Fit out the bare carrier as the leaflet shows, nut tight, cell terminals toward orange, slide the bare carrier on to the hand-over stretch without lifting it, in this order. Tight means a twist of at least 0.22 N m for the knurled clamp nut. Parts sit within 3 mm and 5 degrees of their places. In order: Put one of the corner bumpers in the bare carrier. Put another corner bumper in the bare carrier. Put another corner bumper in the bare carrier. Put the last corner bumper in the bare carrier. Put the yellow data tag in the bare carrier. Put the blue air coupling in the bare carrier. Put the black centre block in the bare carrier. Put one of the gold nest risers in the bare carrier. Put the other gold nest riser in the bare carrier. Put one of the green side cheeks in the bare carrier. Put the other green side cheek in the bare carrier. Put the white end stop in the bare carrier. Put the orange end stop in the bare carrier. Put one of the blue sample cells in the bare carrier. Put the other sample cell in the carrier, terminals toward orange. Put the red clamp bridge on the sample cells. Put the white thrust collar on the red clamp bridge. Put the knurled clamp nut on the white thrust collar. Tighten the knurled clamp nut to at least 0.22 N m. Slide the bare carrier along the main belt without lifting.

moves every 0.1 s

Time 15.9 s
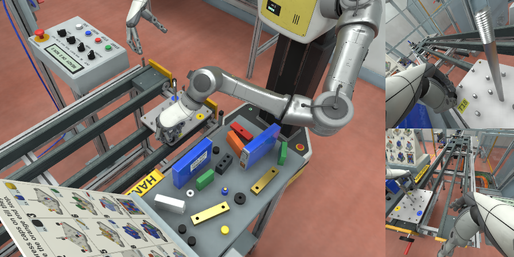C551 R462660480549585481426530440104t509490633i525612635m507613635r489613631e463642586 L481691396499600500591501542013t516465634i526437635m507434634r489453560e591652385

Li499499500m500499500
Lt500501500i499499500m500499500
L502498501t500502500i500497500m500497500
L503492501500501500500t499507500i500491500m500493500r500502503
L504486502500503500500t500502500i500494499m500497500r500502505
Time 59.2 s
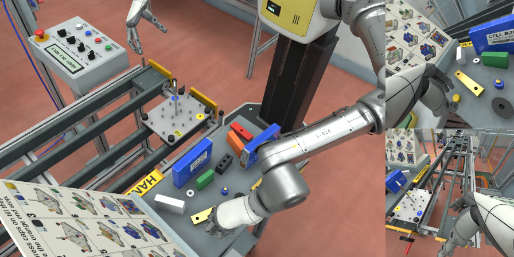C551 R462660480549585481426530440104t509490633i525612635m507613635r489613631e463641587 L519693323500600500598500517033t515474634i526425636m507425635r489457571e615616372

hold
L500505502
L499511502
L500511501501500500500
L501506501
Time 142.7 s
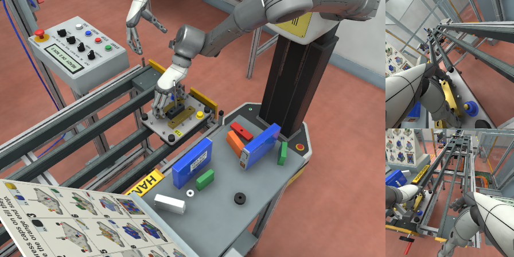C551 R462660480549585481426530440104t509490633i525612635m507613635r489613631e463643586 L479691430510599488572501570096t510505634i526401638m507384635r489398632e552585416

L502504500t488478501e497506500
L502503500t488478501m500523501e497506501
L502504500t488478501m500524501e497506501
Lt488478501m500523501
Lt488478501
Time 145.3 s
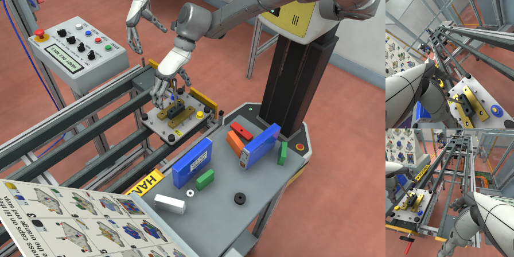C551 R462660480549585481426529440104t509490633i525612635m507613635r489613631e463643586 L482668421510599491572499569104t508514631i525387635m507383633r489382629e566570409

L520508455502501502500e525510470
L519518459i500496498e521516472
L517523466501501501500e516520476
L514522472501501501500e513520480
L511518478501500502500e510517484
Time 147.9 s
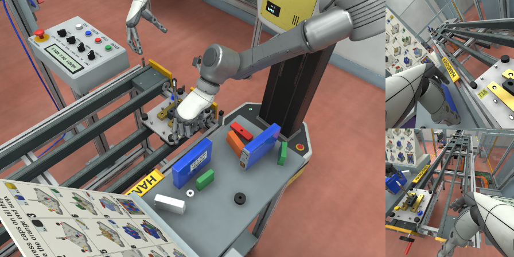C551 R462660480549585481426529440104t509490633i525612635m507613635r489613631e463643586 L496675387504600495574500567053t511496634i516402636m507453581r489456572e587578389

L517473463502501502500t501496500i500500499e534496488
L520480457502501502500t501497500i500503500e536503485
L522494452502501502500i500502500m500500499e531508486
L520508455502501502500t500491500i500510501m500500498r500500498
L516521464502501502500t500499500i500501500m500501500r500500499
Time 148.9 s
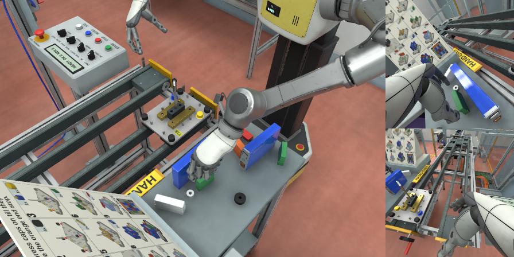C551 R462660480549585481426529440104t509490633i525612635m507613635r489613631e463643586 L507683360500600500576500565046t512492634i516406635m507453581r489456571e606589378

hold
hold
hold
hold
L502506501e495504500
L502513501e494508499
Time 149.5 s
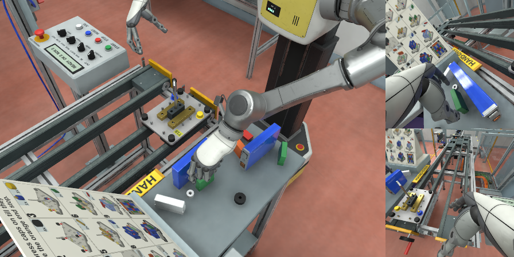C551 R462660480549585481426529440104t509490633i525612635m507613635r489613631e463643586 L507686360500600500576500565046t512492634i516406635m507453581r489456571e605590378

L501515501501499500500
L501514501
L501512501500500501500
L501507501
L502503500
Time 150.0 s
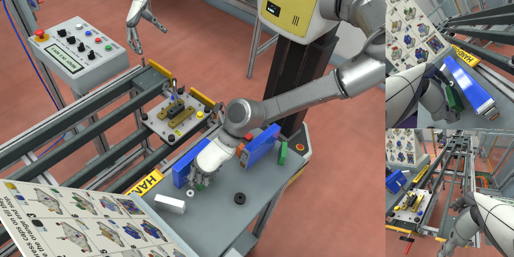C551 R462660480549585481426529440104t509490633i525612635m507613635r489613631e463643586 L507692360500600500576500565046t512492634i516406635m507453581r489456571e604595377

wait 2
Li500502500
Lt501497500i500505500
L501499501i500505500
Li500505500
Lt501497500i500505500
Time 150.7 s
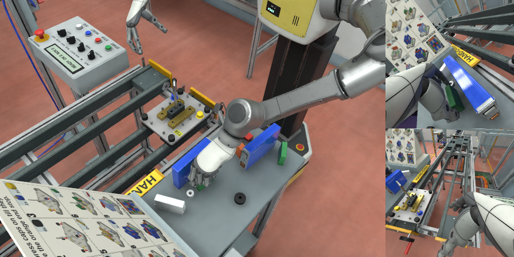C551 R462660480549585481426529440104t509490633i525612635m507613635r489613631e463643586 L507692360499600500576500565041t512489634i516411635m507453581r489456571e604596377

Li500505500
Li500505500
Lt500502500i500501500
Lt500493499i501508499m500500498r500500499
Lt501483498i502516497m500500496r500500497
Lt501477497i502523496
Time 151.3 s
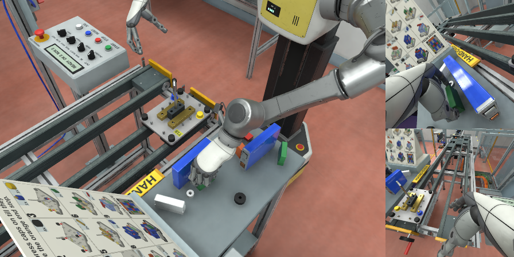C551 R462660480549585481426529440104t509490633i525612635m507613635r489613631e463643586 L507692360499600500576500565036t512487634i517416635m507453579r489456570e604596377

Lt501478497m500500496r500500497
Lt501477497i502523496m500500497r500500497
Lt501476497m500500497r500500497
Lt501476497m500500497r500500497
L501498500t502476496m500500497r500499497
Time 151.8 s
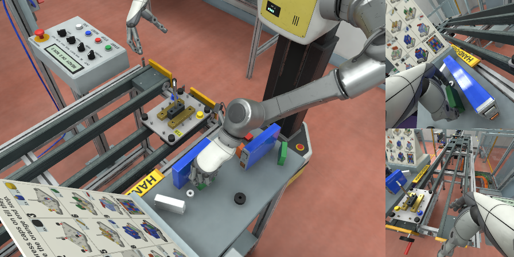C551 R462660480549585481426529440104t509490633i525612635m507613635r489613631e463643586 L507692360499600500576500565036t512487634i517417635m507453573r489456565e604596377

L501491500t502476496m500500497r500499497
L501482501t502476496m500500497r500499497
L501471501t502477497i502523495m500499497r500499497
L501462501t502477497e502473508
L500454504t502477497r500499499e501467511
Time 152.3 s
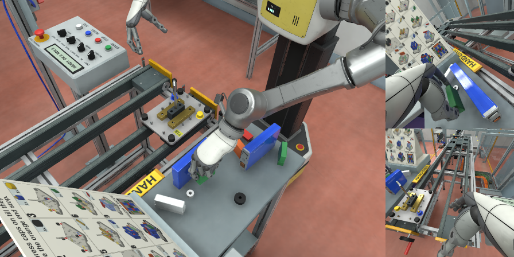C551 R462660480549585481426530440104t509490633i525612635m507613635r489613631e463643586 L507681360499600500576500565036t512487634i517417635m507452569r489455561e606588378

L497450510t502477497m500499499r500499499e499466513
L492451519t502477497e494468515
L488456528500499499500t502477497
L486462534t502477497
L484465538500499499500t502477497
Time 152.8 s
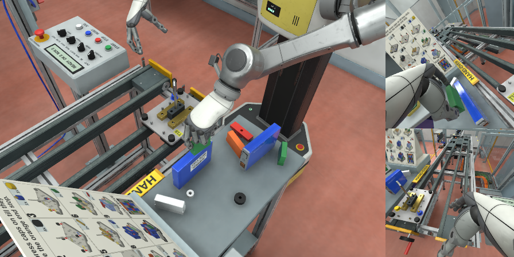C551 R462660480549585481426530440104t509490633i525612635m507613635r489613631e463643586 L502657371499600500575500566036t512487634i517417635m507451568r489454560e605572386

L483466539500498499500t502477497
L482468540t502477497e478478520
L482470541500499500500t502477497e477479522
L482473542500498500500t502477497e476482522
L481479544500498500500t502477497e473486523
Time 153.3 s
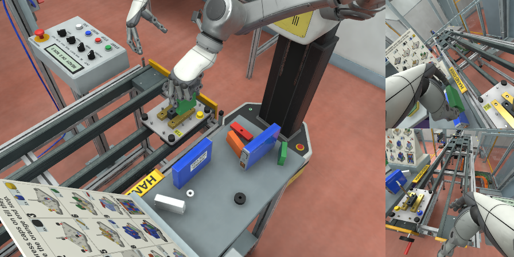C551 R462660480549585481426530440104t509490633i525612635m507613635r489613631e463643586 L492641393500600500573500568036t512487634i517417635m507451568r489454560e596560396

L480485546500498500500t502477497e470489524
L479492548t502477497e468493524
L479498548500499500500t502477497e466496525
L480506547500498500500t502477497e464500525
L481514544t502477497e464505523
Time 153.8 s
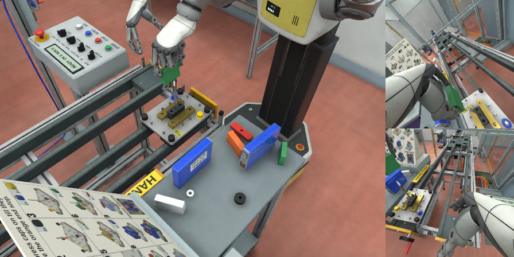C551 R462660480549585481426530440104t509490633i525612635m507613635r489613631e463643586 L480639419500600500570500571036t512487634i517417635m507451568r489454560e580556410

L485526536500499500500t502477497e466513517
L490539526t502477497e468521511
L495547515t502477497e472526504
L498550508t502477497e475529499
L500547504t502477497
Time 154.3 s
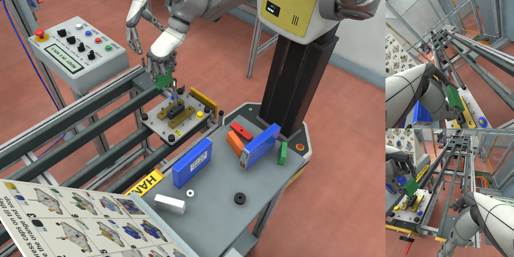C551 R462660480549585481426529440104t509490633i525612635m507613635r489613631e463643586 L474660431501600500570500572036t512487634i517417635m507451568r489454560e564565415

L502542502t502477497
L502533501t502477497
L502526500t502477497e489520498
L502518499t502477497e492514500
L502511500t502477497
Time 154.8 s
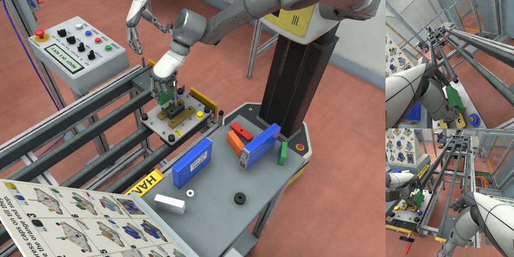C551 R462660480549585481426529440104t509490633i525612635m507613635r489613631e463643586 L474677432501600500570500572036t512487634i517417635m507451568r489454560e558576413

L502505500t502477497
Lt502477497
Lt502477497
Lt502477497
Lt503477497
Lt503477497
Lt503477497
L502498499t503477497
Lt503477497
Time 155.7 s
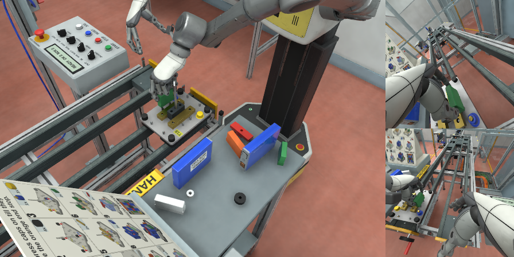C551 R462660480549585481426529440104t509490633i525612635m507613635r489613631e463643586 L474678432500600500570500572036t512487634i517417635m507451568r489454560e558577413

Lt503477497
Lt503477497
Lt503477497
L501500500500498501500t503477497
L501501498501497502500t503477497
L502502498501497502500t503477497
L502503498t503477497
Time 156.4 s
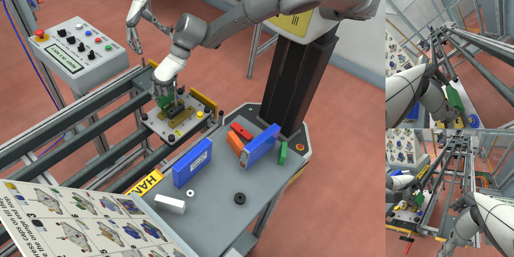C551 R462660480549585481426529440104t509490633i525612635m507613635r489613631e463643586 L474679431498600501567500574036t512487634i517417635m507451568r489454560e558578412

L502505500t503477497
L502505500t503477497
L501505500
L501504500
L502504500
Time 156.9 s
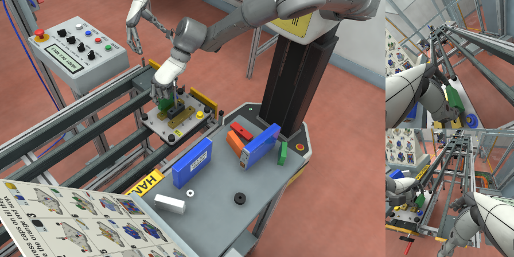C551 R462660480549585481426529440104t509490633i525612635m507613635r489613631e463643586 L474682431498600501567500574036t512487634i517417635m507451568r489454560e557581412

L502504500
L502505500
L501504500
L501502499
hold
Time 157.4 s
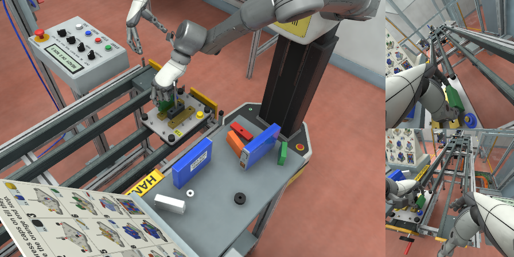C551 R462660480549585481426529440104t509490633i525612635m507613635r489613631e463643586 L474685431498600501567500574036t512487634i517417635m507451568r489454560e556583412

hold
L502500500t503481498i501518497
L502499500t501493499i500507499
Lt500501500i500499500
hold
L502498500t500501500
L502497500i500499500
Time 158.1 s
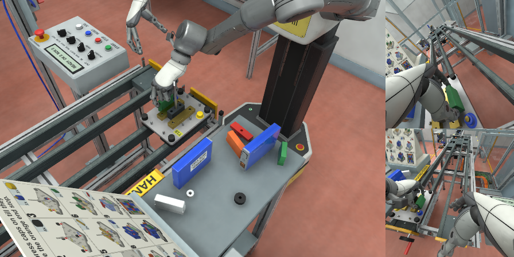C551 R462660480549585481426529440104t509490633i525612635m507613635r489613631e463643586 L474684431498600501567500574040t512489634i517415635m507451568r489454560e557583411

L501491500t499502500i500498500e500494504
L501483500t499505500i500492500m500501503r500501503
L502471500m500501507r500502506
L504462500500499499500t500502500i500495500m500502508r500503507
L506454498500497499500t500499500m500501508r500502507e512470508
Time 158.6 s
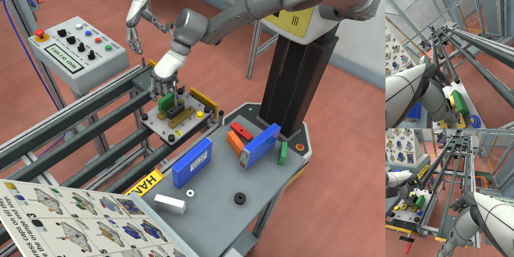C551 R462660480549585481426530440104t509490633i525612635m507613635r489613631e463643586 L475673431498600501567500575047t511494634i517407635m507453574r489456565e560575413

L509450496500495499500t500497500i499500500r500501505e515467509
L515451493499491498500m500499504r500500504e517469509
L521457490498488497500e516473509
L525470487498485497500e513479508
L528484485498483496500e508486506
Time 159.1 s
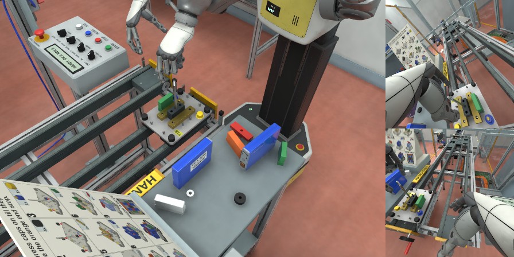C551 R462660480549585481426529440104t509490633i525612635m507613635r489613631e463643586 L483651427501600499552500585045t512491634i516407635m507453580r489457571e570558417

L530495484498482496500e504492504
L530501484498481496500e501495503
L530507484498481495500e499499502
L530511484499482495500e497503500
L530518484499482495500e495507498
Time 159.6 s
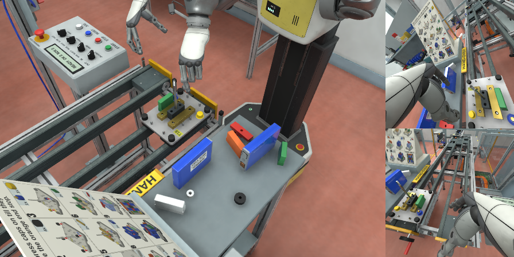C551 R462660480549585481426530440104t509490633i525612635m507613635r489613631e463643586 L498652418508600499521500598045t512491634i516407635m507453580r489457571e573555417

L530524483499481495500e492510496
L530528483499481495500e491514494
L530530484500482495500e491516492
L527528485500484496500e492516492
L525525487500486497500e493515492
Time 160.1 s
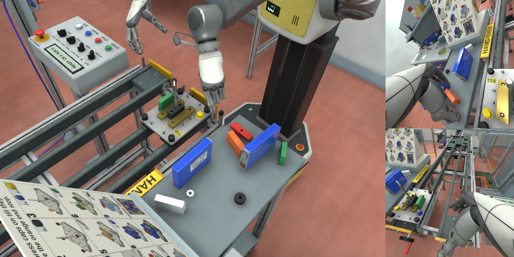C551 R462660480549585481426529440104t509490633i525612635m507613635r489613631e463643586 L514666409516599502488500599045t512491634i516407635m507453580r489457571e570561413

L521519489500488497500
L516514492500491498500
L511510495500494498500
L508507496500496499500
hold
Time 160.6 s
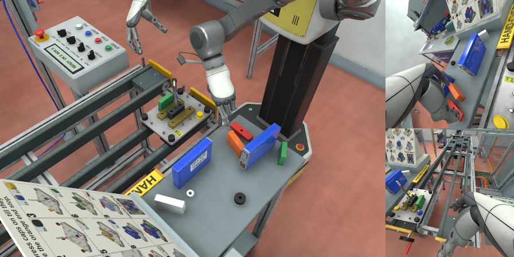C551 R462660480549585481426529440104t509490633i525612635m507613635r489613631e463643586 L521674405519598505473500596045t512491634i516407635m507453580r489457571e569565410

L502500499500499500500
hold
hold
Li501499500m499500501
Lt499504501i502494501m499499512
Lt498511501i506489501m498488535
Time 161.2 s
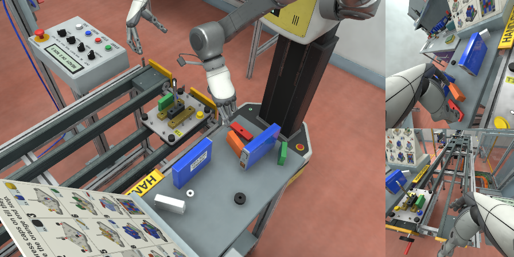C551 R462660480549585481426529440104t509490633i525612635m507613635r489613631e463643586 L521674405519598505472500596046t512492634i517405636m506453583r489457571e569565410

Lt497516500i506484500m499457550
Lt498514498i507490499m501443540
Li505492498m502449519
Li503496499m502472503
Lm500488500
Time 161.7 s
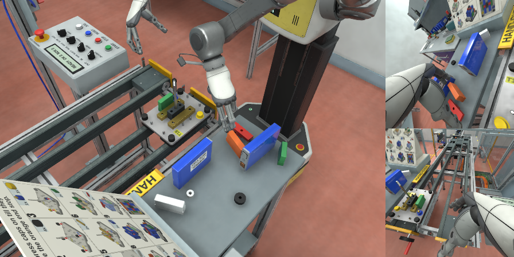C551 R462660480549585481426529440104t509490633i525612635m507613635r489613631e463643586 L521674405519598505472500596103t509509633i526388635m507392635r489457571e569565410

Lt500501500
hold
L502496500t501493501i500506501m500505500
L502489500t502489501i500509501m500508500
L505482498501498500500t502487501i500511501m500511500
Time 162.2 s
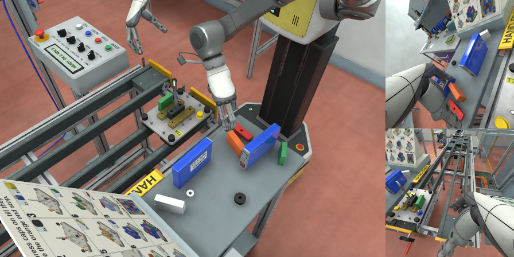C551 R462660480549585481426530440104t509490633i525612635m507613635r489613631e463643586 L521672405519598505472500596095t510504634i526393636m506392635r489457571e570564411

L511479495501494499500t502489500i500511500m500511500
L518483491501490498500t502490500i500510500m500511500
L523490487501486497500t502490500i500509500m500511500
L526497484501484496500t502490500i500509500m500511500
L528500484502484496500t502490500i500510500m500511500
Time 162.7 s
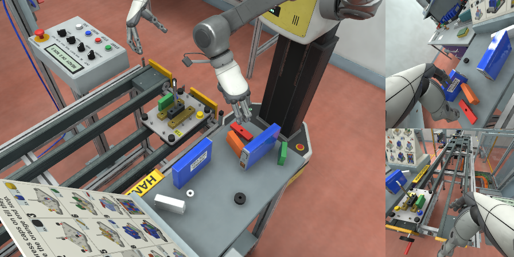C551 R462660480549585481426529440104t509490633i525612635m507613635r489613631e463643586 L530666400521597511453500588062t512487634i526409636m506409635r489457571e577560407

L528500485502484497500t502490500i500510500m500511500
L528499485502483497500t501491500i500510500m500511500e511502491
L529499485502483497500t501491500i500511499m500511500
L528499485503484497500t500498500i500507499m500505500
L528500484503484497500t500498500i500505500m500504500
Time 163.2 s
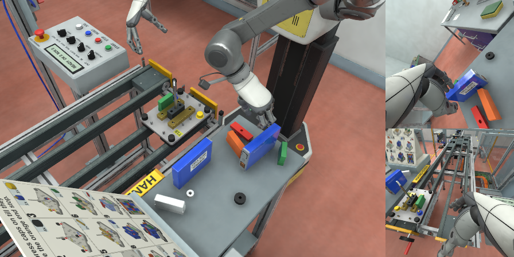C551 R462660480549585481426529440104t509490633i525612635m507613635r489613631e463643586 L545666392521595522428499570033t514474634i526425635m506425635r489457571e585561401

L528501484503484497500t500501500i499500500m500501500
L528501484503484497500t500494499i499502500m500504499r500500499
L529502485503483497500t500499500i500501500m501500500r500500501
L529505485503483498500t500499500i501500500m500501500r500500501
L529508485503484498500t500492499i500504499m500503499r500500499
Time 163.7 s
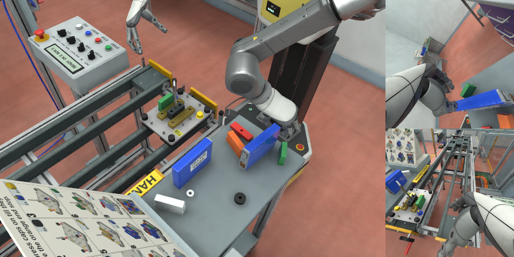C551 R462660480549585481426529440104t509490633i525612635m507613635r489613631e463643586 L559667384516593534410499544029t515473634i525427635m507427635r489457572e596564394

L526513486503486498500t500499500i500501500m500499500r500500499e518519481
L522521488502488499500i500500501e514525480
L515526492501492499500i500498501r500500501
L507524497501496500500i500499500
L502519500
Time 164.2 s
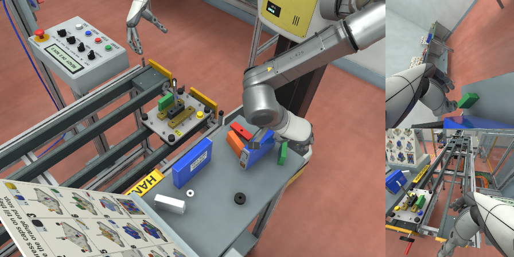C551 R462660480549585481426529440104t509490633i525612635m507613635r489613631e463643586 L568678379511591540404500526028t515472634i525427636m507427635r489457571e601573386

L501513501
L501507501
L501502501
hold
hold
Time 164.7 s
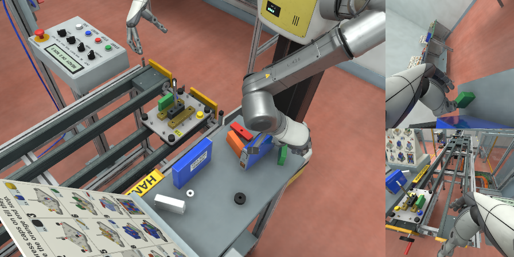C551 R462660480549585481426529440104t509490633i525612635m507613635r489613631e463643586 L568682379511591540404500526028t515472634i525427635m507427635r489457571e600576385

hold
L500506501499500500500
L500512502499499500500
L501515501
L501514500
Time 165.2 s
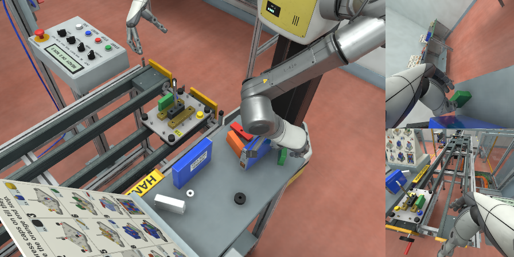C551 R462660480549585481426529440104t509490633i525612635m507613635r489613631e463643586 L568687379511591539403500526029t515472634i525427635m507427635r489457571e598578384

L501512500
L501511501
L501509501
L501507500
hold
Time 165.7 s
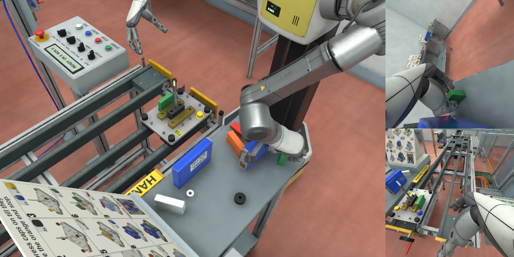C551 R462660480549585481426529440104t509490633i525612635m507613635r489613631e463643586 L568692379511591539403500526029t515472634i525427635m507427635r489457571e596582383

hold
Lt500499500i500502500m500501500
Lt501496500i500505500m500505500
hold
Lt501496500i500505500m500505500
Lt500497500i500505500m500505500
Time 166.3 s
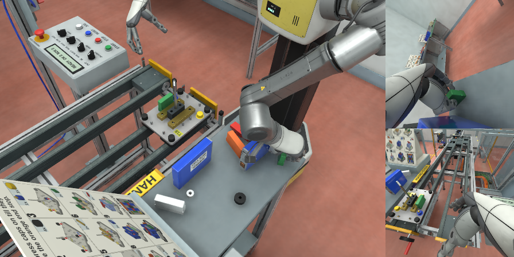C551 R462660480549585481426529440104t509490633i525612635m507613635r489613631e463643586 L568692379510591539403500526020t516468634i525432635m507432635r489457571e596582383

Lt500497500i500505500m500505500
Lt500497500i500506500m500505500
Lt500497499i500502499m500501499
Lt501488496i499505497m500505497r500500498
Lt502478492i498509496m499508495r500500497
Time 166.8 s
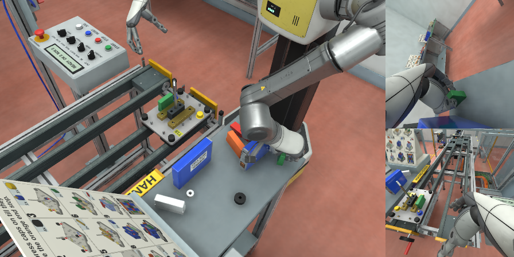C551 R462660480549585481426529440104t509490633i525612635m507613635r489613631e463643586 L568692379510591539403500526014t516466634i526436635m507435635r489457571e596582383

Lt502477492i498511496m499510495r500500497
Lt502478492r500500497
Lt502479493i498512496r500500497
Lt502479493r500500497
Lt502479493r500500497
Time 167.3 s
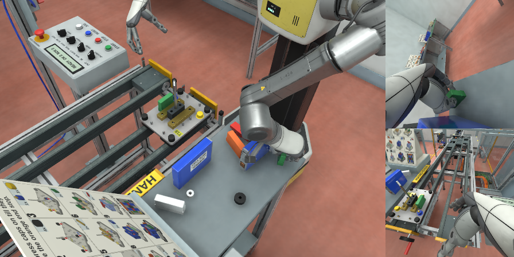C551 R462660480549585481426529440104t509490633i525612635m507613635r489613631e463643586 L568692379510591539403500526012t516465634i526436635m507436635r489457566e596582383

L501498501t502479492r500499497
L501491500t502479492r500499497
L500483500t501479492r500499497
L500472500t501479493r500499498
L500463501t501479493r500499498e506480507
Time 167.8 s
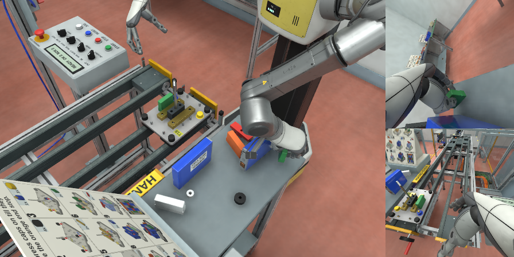C551 R462660480549585481426530440104t509490633i525612635m507613635r489613631e463643586 L567686379510592539403500526012t516464633i526436635m507435635r489455562e599578384

L499455502t501479493r500499499e507476510
L497450503500501499500t501479492r500499499
L492449504500502499500t501479492
L486451506501503500500t501479492
L476459510501505500500t501479492
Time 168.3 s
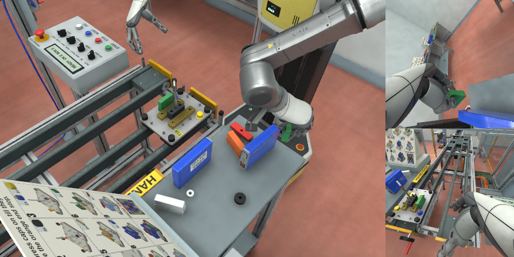C551 R462660480549585481426530440104t509490633i525612635m507613635r489613631e463643586 L564660381511592538404500528012t516464633i526436635m507435635r489454560e604565390

L467466514500506499500t501479492
L459478517500507499500t501479493
L454489519501509500500t501479493
L453497520501509500500t501479492
L453501520500509500500t501479492e453511519
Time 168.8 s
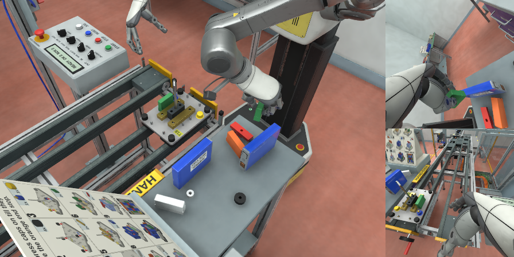C551 R462660480549585481426530440104t509490633i525612635m507613635r489613631e463643586 L541650390517591537409501541012t516464634i526436635m507436635r489454560e586563399

L454505520500509501500t501479492m500510496e454514520
L454508520500509501500t501479492
L455512519500509501500t501479492
L455516518500508501500t501479493
L456518518500508501500t501479493
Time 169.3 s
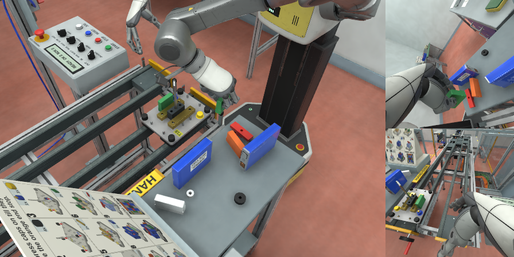C551 R462660480549585481426529440104t509490633i525612635m507613635r489613631e463643586 L516655400524591533417501556012t516464633i526436635m508435635r489454560e563573410

L457519518500508501500t501479493
L457520518500508501500t501479492
L459522517500508501500t501479492
L467526514500507501500t501479492e468542530
L476530511500505501500t501479493e475540526
